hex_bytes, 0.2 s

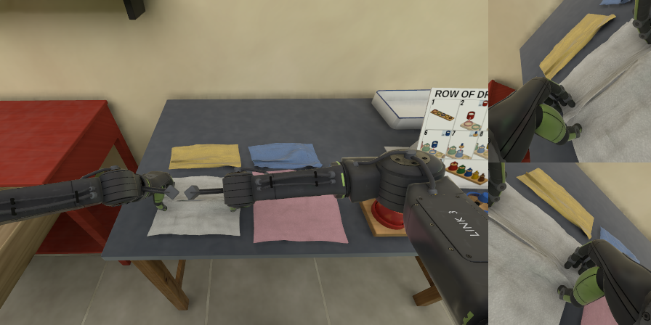R -33 560 379, -1 100 0, -8 0 100, 38, tips 15 23 124, 21 69 125, 4 81 125, -13 72 121, -28 74 110. L -229 560 383, 0 100 1, -11 1 -99, 37, tips 15 -21 124, 21 -67 125, 4 -80 125, -12 -71 122, -28 -73 109. Base. Head 0 46. Camera 575, 0 72 69, 100 0 0

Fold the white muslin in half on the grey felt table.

800800800800800800B437FD8117FF8007ED8028027E08038007DE8007FF7DD8007FF7FB800800800800B988047E37FA80082380080282E7FE8008298007FF826800800800800800800
